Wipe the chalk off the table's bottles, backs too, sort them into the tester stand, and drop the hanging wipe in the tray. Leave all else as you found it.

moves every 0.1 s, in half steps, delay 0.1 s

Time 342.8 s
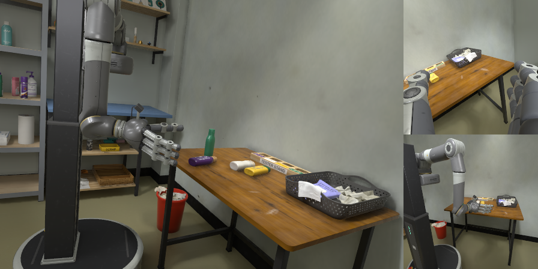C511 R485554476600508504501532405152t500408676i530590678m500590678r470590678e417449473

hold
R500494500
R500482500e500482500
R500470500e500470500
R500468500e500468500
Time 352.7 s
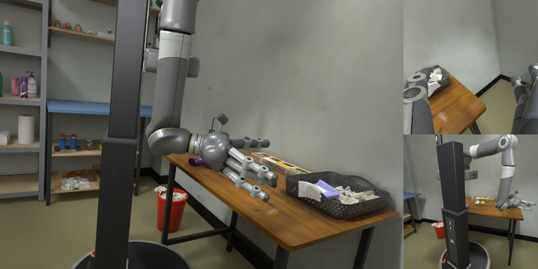C511 R549547421599508493491532406152t500407676i530614666m500590678r470614666e481442425

Ri500509493r500509493
hold
Rt500504500m500497500
R504496504500500502500t500512500m500489500
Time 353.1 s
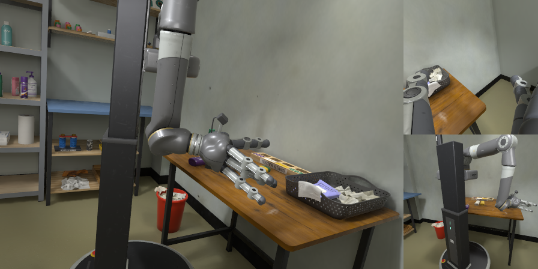C511 R549547421599508493491532406152t500407676i530625657m500590678r470625657e481442425

R507492509502500504500m500488500
R515486517503498510500t500510499m500489499
R522484526505498516500t500508499m500490499
R530482532508498523500t500507500m500489500
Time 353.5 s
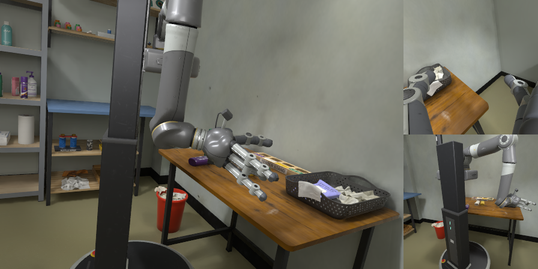C511 R551545423599514494490533406132t500420676i530625657m500576678r470625657e484438426

R535482537510498527500t500507500m500488500
R539484541510498531500t500507500m500488500
R541486545510498531500t500507500m500488500
R543488545510498531500t500508500m500488500
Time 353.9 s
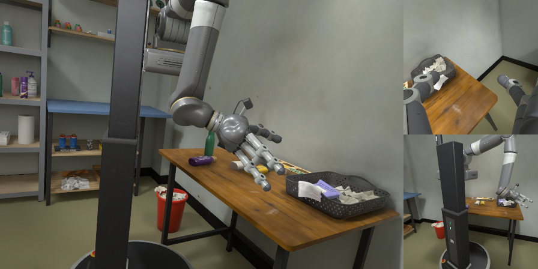C511 R559542432594535497483537409110t500428676i530625657m500562678r470625657e500421435

R543490545510498531500t500508500m500488500
R543490547508498529500t500509500m500488500
R543492547508498529500t500509500m500488500
R545492547508500529500t500510499m500488500
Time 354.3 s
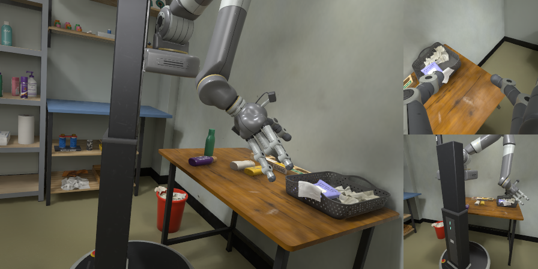C511 R568540442584555502476539411087t500437676i530625657m500548678r470625657e516406451

R545492545506500529500t500510500m500488500
R545494545506500529500t500510500m500488500
R543496547506500529500t500510500m500488500e521458570
R545496547506500527500t500511500m500488500
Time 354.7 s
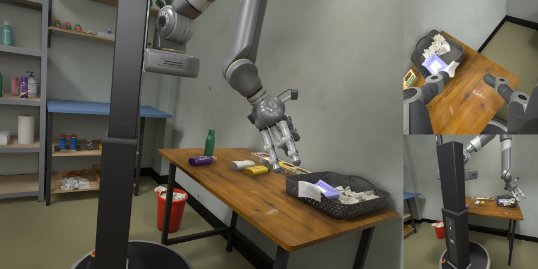C511 R576539451572569505468539413066t500446676i530625657m500535678r470625657e526395468

R545496545504498526500t500512500m500495500
R545498545504498526500t500512500m500495500
R543500547504498526500t500512500
R539500543502498524500t500512500
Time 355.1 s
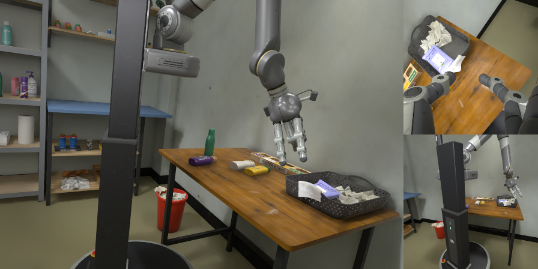C511 R587539463555583509461535415042t500460676i530625657m500525678r470625657e529388481

R537500537502498522500t500512500
R536502535502498522500t500506498i500499501m500490497r500499501e525502542
R536504535501498520500t500505500i500500499m500501500r500500499e539508567
R537506539501498520500t500506499i500499501m500493498r500499501
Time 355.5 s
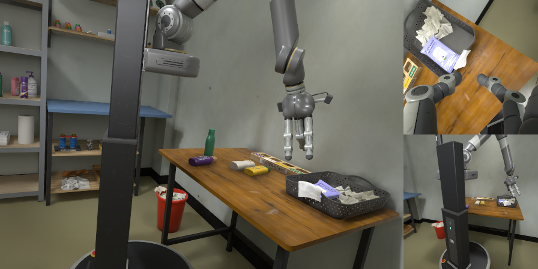C511 R595539471540591511457529415025t500471675i530624657m500520677r470624657e533387489

R537508541500498522500t500500501i500501499m500505501r500501499
R537512541500498522500t500501500i500504497r500504497
R535516539501498516500i500502498r500502498
R530516532499498512500m500502501
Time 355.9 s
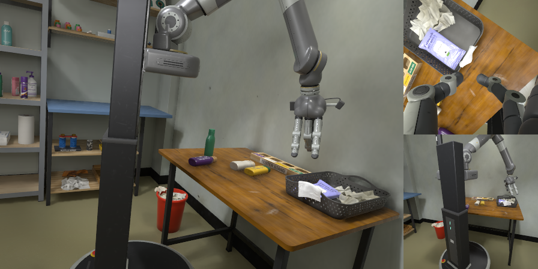C511 R603542480525596512455523414025t500474676i530624658m500522677r470624658e543393506

R518514521500500506500
R511512513
R506506506
R502502502
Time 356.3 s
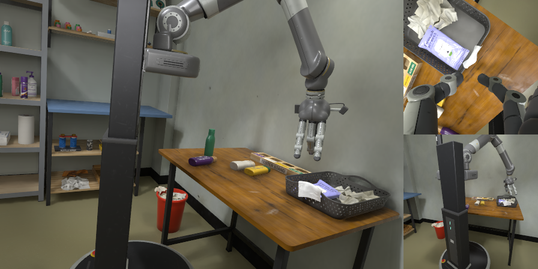C511 R607545485521597512454521414026t500474676i530624657m500524678r470624657e548398513

hold
hold
R502512500502508502500
R506526502504518502500
R512546507508530505500
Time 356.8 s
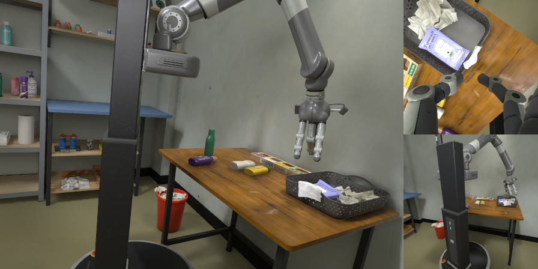C511 R608545485521597512453521414026t500474676i530624657m500524678r470624657e549399513

R515562509510542505500
R517570509510546505500
R519568509508544505500
R514552507506534504500
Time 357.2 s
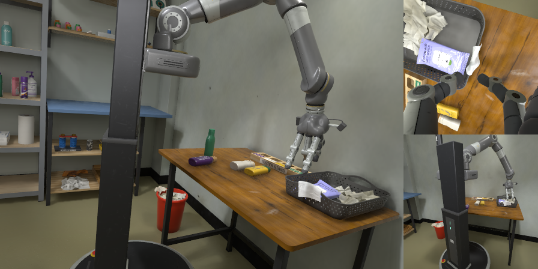C511 R610557486521597513432524431026t500474676i530624657m500524678r470624657e555410515

R508534505504522502500
R504514502502510500500
hold
hold
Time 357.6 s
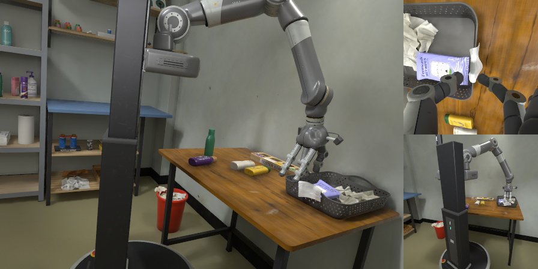C511 R613567488520597513417524449026t500474676i530624657m500524678r470624657e559418517

R500500500
hold
R502504500
R502510500
R504518502
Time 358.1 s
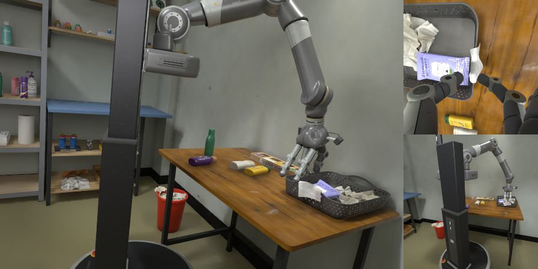C511 R613567488521597513417524449026t500474676i530624657m500524678r470624657e559418517

R506526504
R506534504
R508538505
R506536506
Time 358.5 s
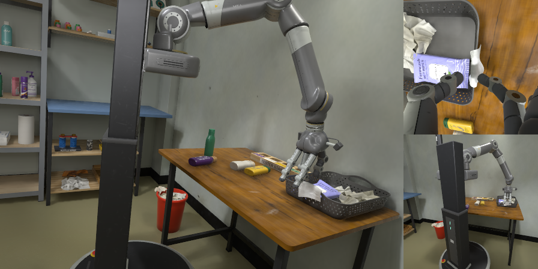C511 R614573489521597513417524449026t500474676i530624657m500524678r470624657e561423516

R508528505
R504520502
R502512502
R502506500
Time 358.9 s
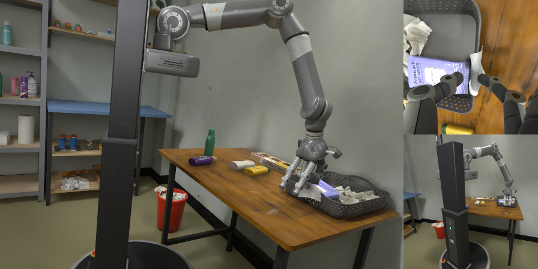C511 R616580490521597513417524449026t500474676i530624657m500524678r470624657e562429515

hold
hold
hold
R498496500t500504500m500495500
R500494500
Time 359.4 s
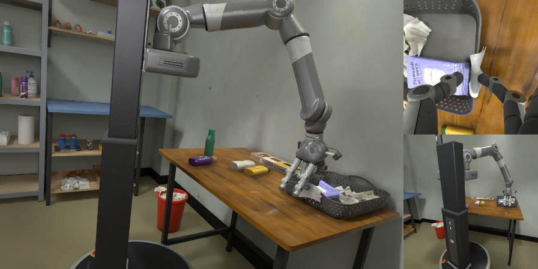C511 R616581490521597513417524449026t500474676i530624657m500524678r470624657e562429515

Rt500504500m500495500
Rt500504500m500494500
Rt500504500
Rt500504500m500493499
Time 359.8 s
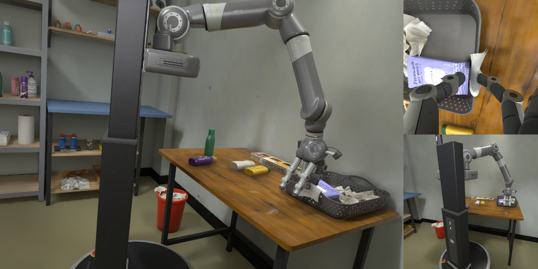C511 R616580490521597513417524449018t500478676i530624657m500520679r470624657e562429515

Rt500504500m500493499
Rt500504500m500493499
Rt500504500m500494499
Rt500504500m500494499
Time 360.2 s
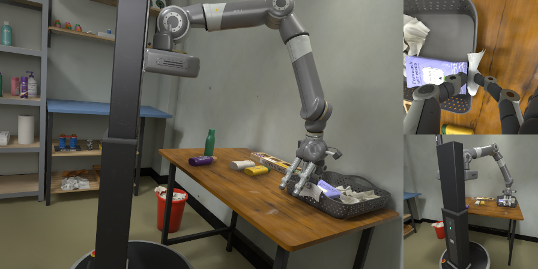C511 R616580490521597513417524449008t500482676i530624657m500514679r470624657e562429515

Rt500504500m500494499
Rt500505500
Rt500505500m500498499
Rt500504498i500499501m500493497r500499501
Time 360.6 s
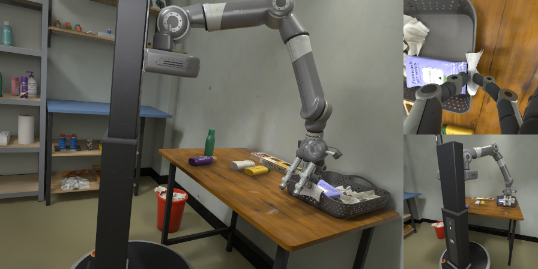C511 R616579490521597513417524449004t500485677i530624657m500513679r470624657e562429515

Rt500504498i500494505m500491497r500494505
R498502500i500493506r500493506
R498500500i500493506r500493506
R500498500i500494505r500494505
R500496500
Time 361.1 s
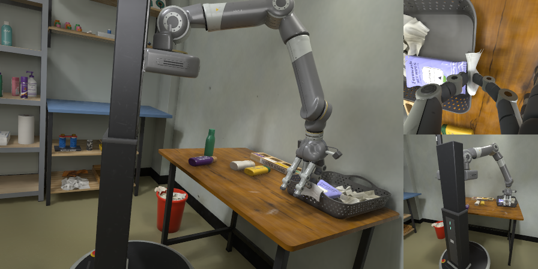C511 R616580490521597513417524449004t500484676i530618663m500512679r470618663e562429515

R500494500i500498501r500498501
R500490500
R502488502i500499500r500499500
R502484502i500497502r500497502
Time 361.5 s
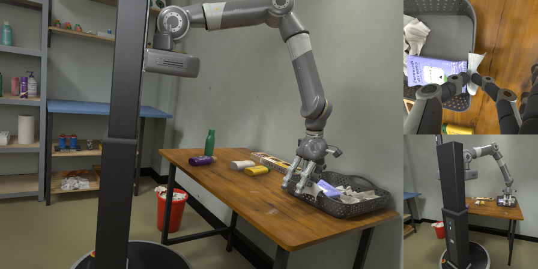C511 R616578489521597513417524449001t500485676i530614665m500510679r470614665e562427516

R500480500
R500482500i500497502r500497502
R498486500
hold
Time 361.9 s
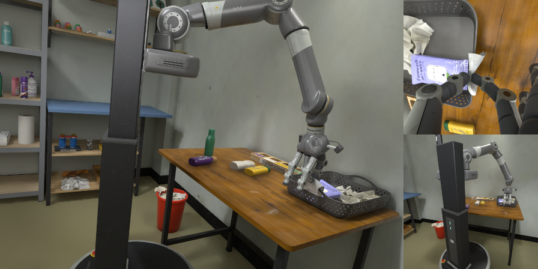C511 R616574490521597513417524449000t500486676i530611667m500509679r470611667e561424517

R500498500
hold
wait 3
R498486506500498500500t500505498i500501499m500492496r500501499
R493472514498492498500t500511496i500499500m500484492r500499500
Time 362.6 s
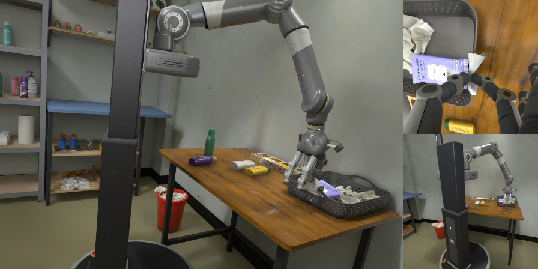C511 R616574490521597513417524449000t500486676i530610668m500509679r470610668e561424517

R482460531492478497500t500517492i500496502m500474486r500496502
R468454552488464497500t500519491i500493504m500471484r500493504
R459454573482448495500i500494504r500494504
R450462587477440492500i500494504r500494504
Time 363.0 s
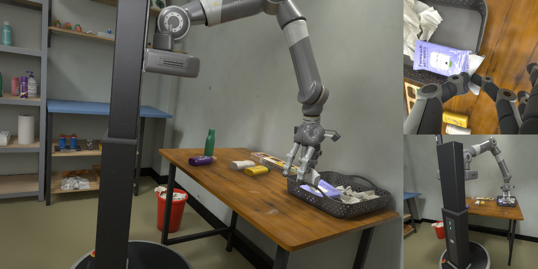C511 R612565496521597511427523435000t500486676i530607669m500509678r470607669e557414520

R450478585476444494500i500493504r500493504
R454494575478452496500i500492504r500492504
R457502571478454496500
R450506583474448498500i500496502r500496502e492488469
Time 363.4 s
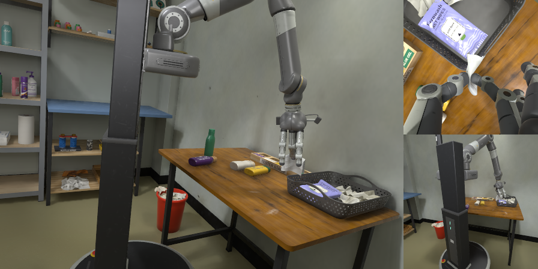C511 R601560515523597503462511408000t500487676i530599674m500509678r470599674e550401524

R441510598470442498500e498496524
R440516608468440500500e502508584
R442522608468442502500e500516608
R442528600468444504500e498526612
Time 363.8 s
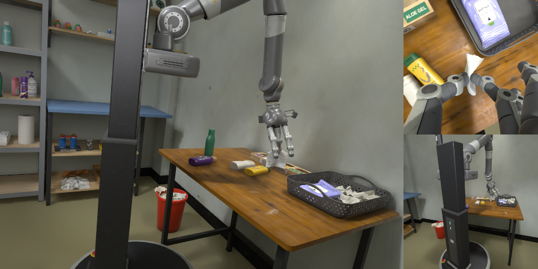C511 R590562535525596491505490401000t500487675i530595676m500509678r470595676e550400528

R443530594467446506500e489534622
R447536594467452506500e480542629
R449544595467458506500e477556625
R460552575471466506500
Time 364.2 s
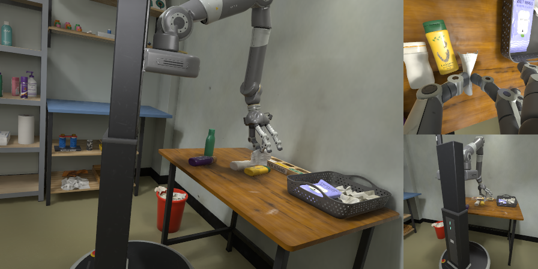C511 R577569557528594479544467417000t500487675i530595676m500509678r470595676e547407554

R478554549476478504500
R497550520486490501500
R510544499494496500500
R515532487
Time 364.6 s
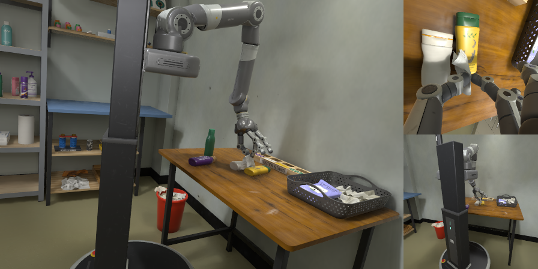C511 R572580568530589467560455433000t500487675i530595676m500509678r470595676e545422572

R513518485
R509508491
R504502496
hold
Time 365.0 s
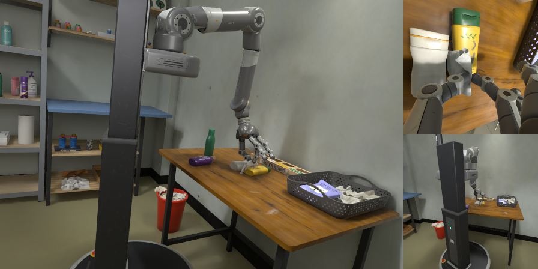C511 R574585566530589466560455434000t500487675i530595676m500509678r470595676e547427571

hold
R502500498
R509510489
R514518479
